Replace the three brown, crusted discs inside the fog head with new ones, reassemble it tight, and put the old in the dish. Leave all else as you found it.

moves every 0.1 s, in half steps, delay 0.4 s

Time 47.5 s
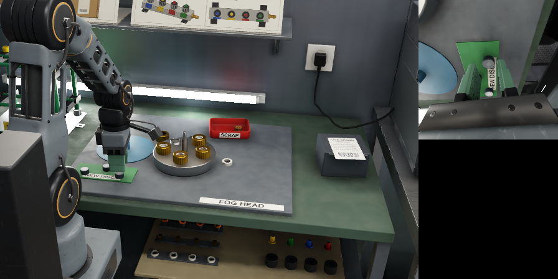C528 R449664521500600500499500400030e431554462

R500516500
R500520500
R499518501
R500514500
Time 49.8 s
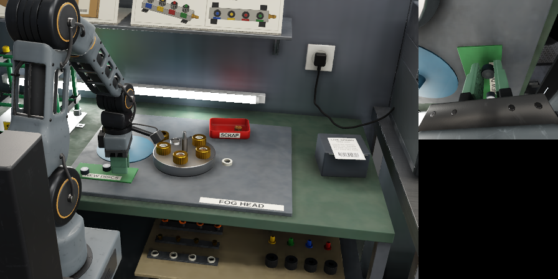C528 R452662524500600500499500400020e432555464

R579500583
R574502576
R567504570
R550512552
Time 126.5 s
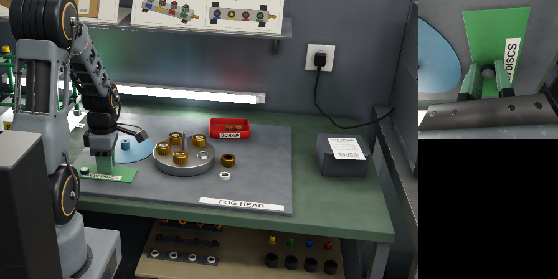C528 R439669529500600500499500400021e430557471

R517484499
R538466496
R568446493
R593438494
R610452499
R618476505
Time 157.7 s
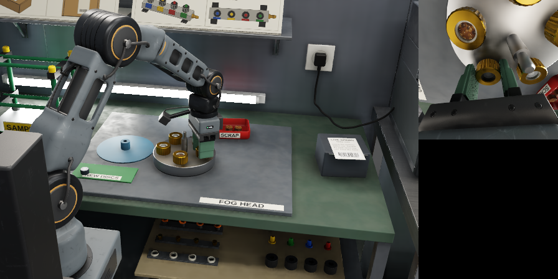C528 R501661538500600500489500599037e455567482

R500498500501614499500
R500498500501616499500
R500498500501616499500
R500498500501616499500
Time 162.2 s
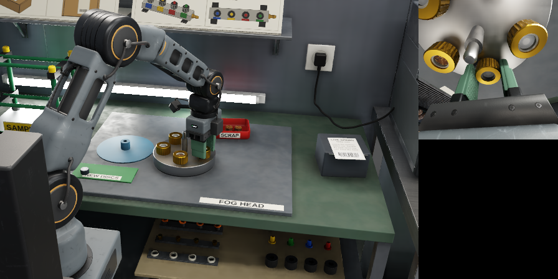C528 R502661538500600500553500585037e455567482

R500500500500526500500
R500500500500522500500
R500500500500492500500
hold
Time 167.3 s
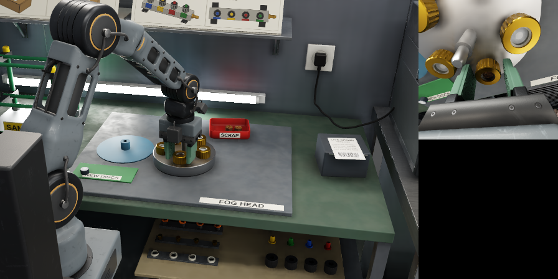C528 R487661530500600500593500464047e447561475

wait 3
R500500500500484500500
R500500500500462500500
R500500500500428500500
R500500500500400500500
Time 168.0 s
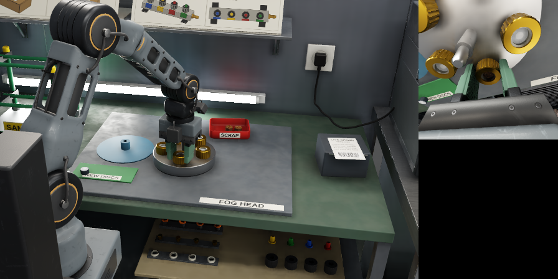C528 R487661530500600500593500464036e447561475

R500500500500388500500
R500500500500386500500
R500500500500388500500
R500500500500386500500
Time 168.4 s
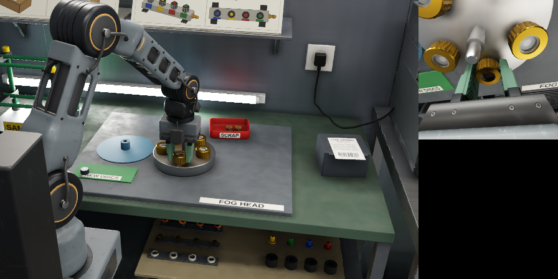C528 R487661530500600500600500502036e447561475

R500500500500388500500
R500500500500386500500
R500500500500386500500
R500500500500386500500
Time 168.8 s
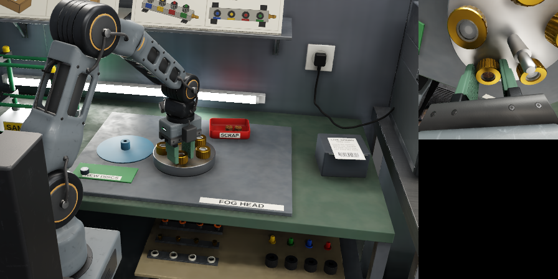C528 R487661530500600500564500577036e447561475

R500500500501388499500
R500500500501388499500
R500500500500386500500
R500500500500386500500
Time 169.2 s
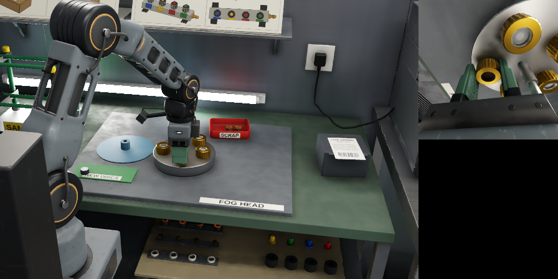C528 R487661530499600500483500599036e447561475

R500500500500386500500
R500500500500388500500
R500500500499388499500
R500500500499386499500
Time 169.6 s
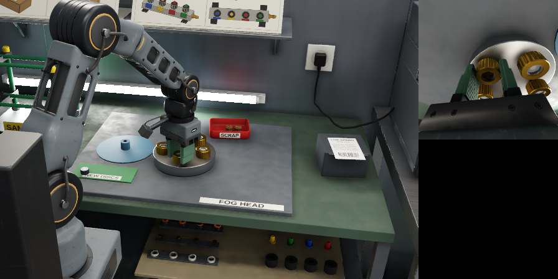C528 R487661530500600500414500552036e447561474

R500500500500388500500
R500500500500388500500
R500500500500386500500
R500500500500386500500
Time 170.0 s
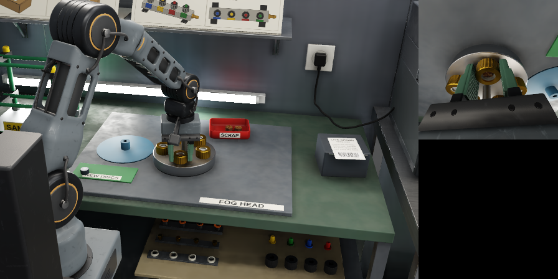C528 R487661530500600500405500470036e447561475

R500500500500386500500
R500500500500388500500
R500500500500386500500
R500500500500394500510
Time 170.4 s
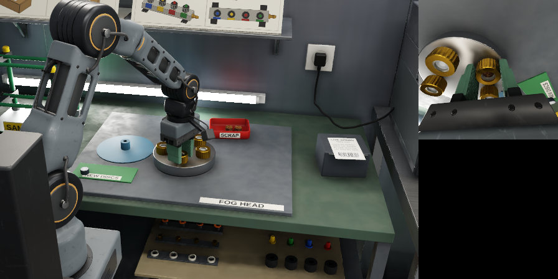C528 R487661530500600500461500408036e447561475

R500500500500430500507
R500500500500474500500
R500500500500538500500
R500500500500590500500
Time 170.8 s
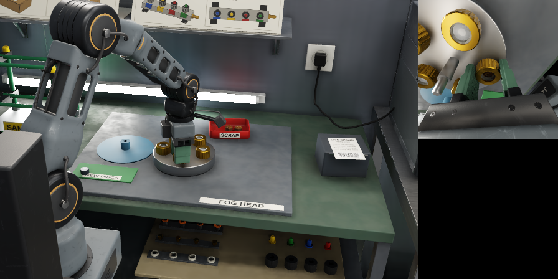C528 R487661530500600500543500410036e447561475

R500500500500612500500
R500500500500616500500
R500500500500618500500
R500500500500616500500
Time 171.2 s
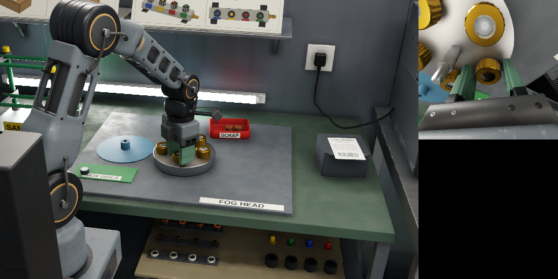C528 R487661530500600500542500409043e447561475

R500500500500614500500
R500500500500616500500
R500500500500616500500
R500500500500616500500
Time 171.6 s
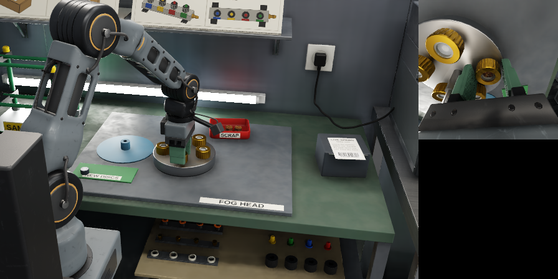C528 R487661530500600500457500410043e447561474

R500500500500616500500
R500500500500616500500
R500500500500616500500
R500500500500616500500
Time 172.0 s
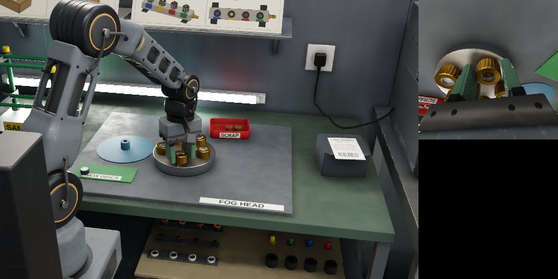C528 R487661530500600500403500475043e447561474

R500500500501614501500
R500500500501614501500
R500498500500616500500
R500498500500616500500
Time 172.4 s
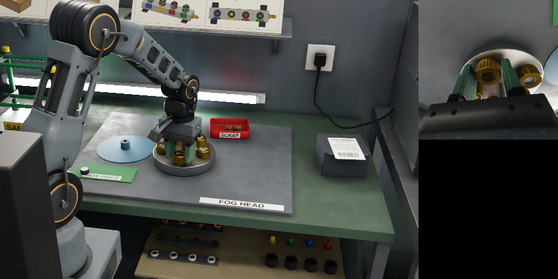C528 R487661530500600500419500559043e447561474

R500500500500616500500
R500500500500616500500
R500500500500616500500
R500500500500618500500
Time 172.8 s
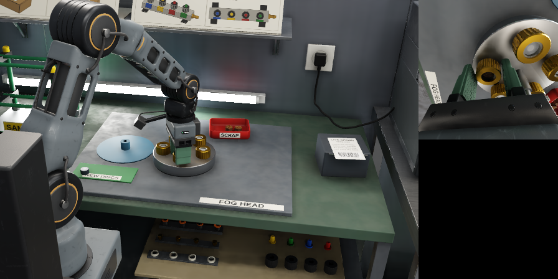C528 R487661530500600500493500600043e447561474

R500500500501616501500
R500500500501616501500
R500500500500616500500
R500500500500608500483
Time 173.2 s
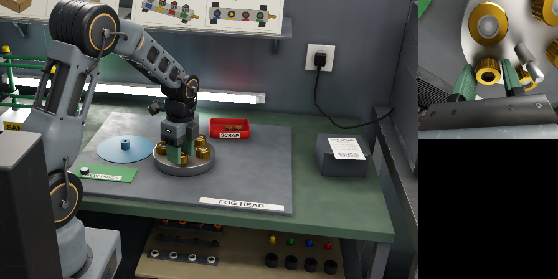C528 R487661530500600500573500569043e447561474

R500500500500572500500
R500500500500532500500
R500500500500510500500
hold
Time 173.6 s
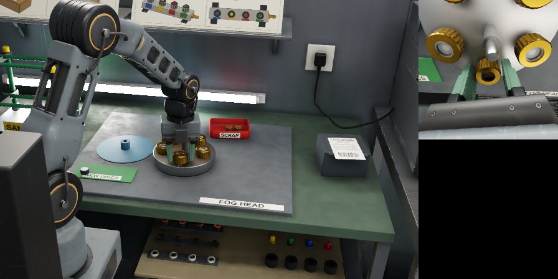C528 R487661530500600500599500489043e447561474

hold
hold
hold
R500500500500452500500
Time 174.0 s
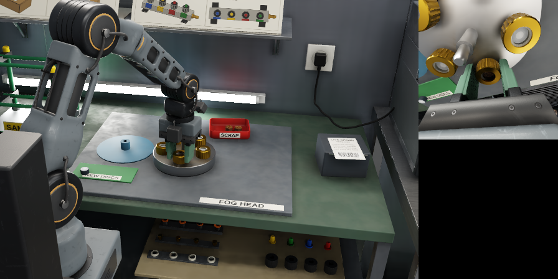C528 R487661530500600500594500465037e447561474

R500500500500402500500
R500500500500384500500
R500500500500386500500
R500500500500384500500
R500500500500384500500
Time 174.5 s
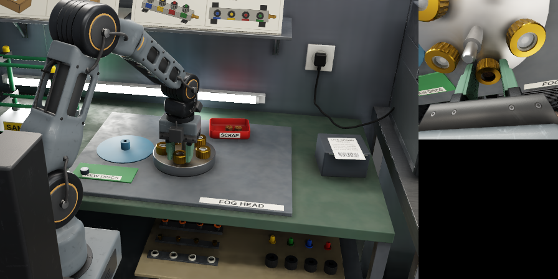C528 R487661530500600500600500500037e447561474

R500500500500384500500
R500500500501384499500
R500500500501384499500
R500500500500384500500
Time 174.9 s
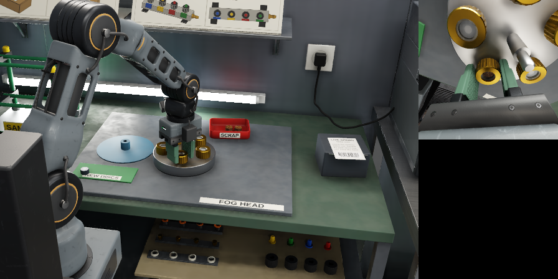C528 R487661530499600500564500577037e447561474

R500500500500384500500
R500500500501384499500
R500500500500384500500
R500500500500386500500
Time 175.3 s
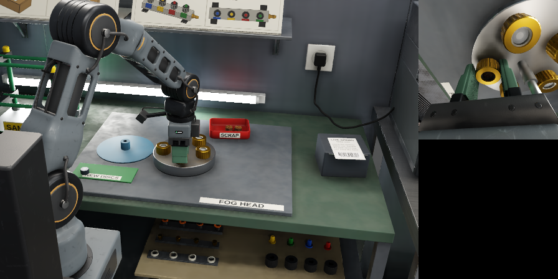C528 R487660530499600500482500598037e447561474

R500500500500384500500
R500500500500384500500
R500500500500384500500
R501500499500384500500
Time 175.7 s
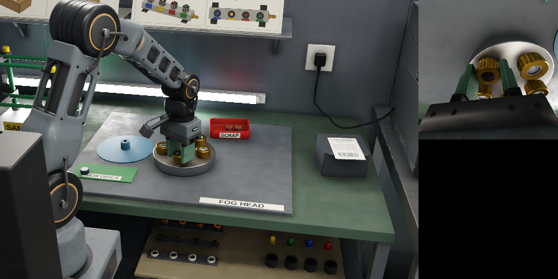C528 R487660531500600500413500549037e447561474

R501500499500384500500
R501500499500384500500
R501500499500384500500
R501500499500384500500
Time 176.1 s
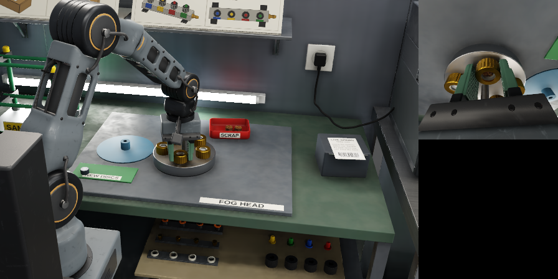C528 R487660531499600500407499464037e447561474

R500500500501384499500
R500500500501384499500
R500500500500384500500
R500500500500392500510
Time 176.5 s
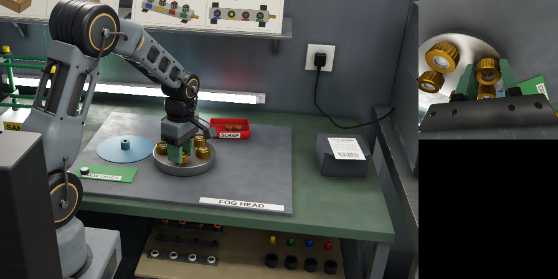C528 R487660531499600500469500405037e447561474

R500500500500428500506
R500500500500476500500
R500500500500538500500
R501500499500590500500
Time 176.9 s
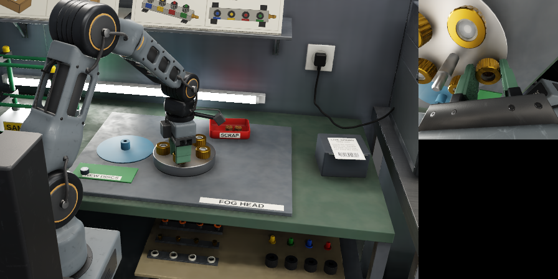C528 R487660530500600500551500414037e447561474

R500500500500612500500
R500500500500616500500
R501500501500616500500
R501500501500616500500
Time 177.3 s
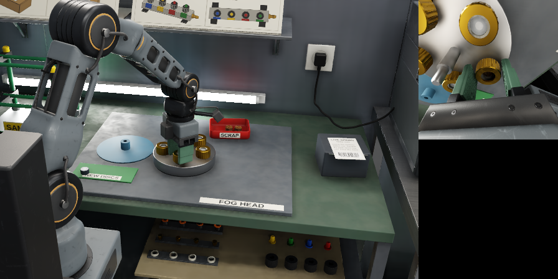C528 R487660530500600500532500405043e447561474

R500500500500616500500
R499500499500614500500
R500500500500616500500
R500500500500616500500
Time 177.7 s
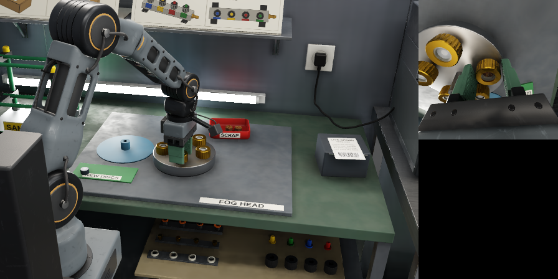C528 R487660530500600500447500415043e447561474

R500500500500616500500
R500500500500616500500
R500500500501616501500
R500500500501614501500
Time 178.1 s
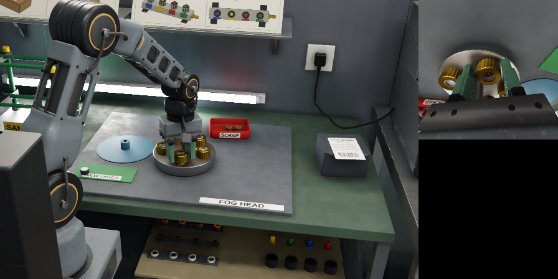C528 R487660530500600500401500486043e447561474

R500498500500616500500
R500500500500616500500
R500500500500614500500
R500500500500616500500
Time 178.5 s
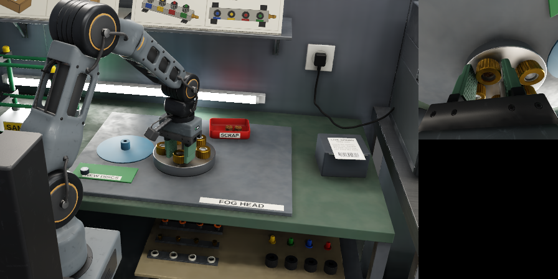C528 R487660530500600500426499567043e447561474

R500500500500616500500
R500500500500616500500
R500500500501616501500
R500500500501616501500
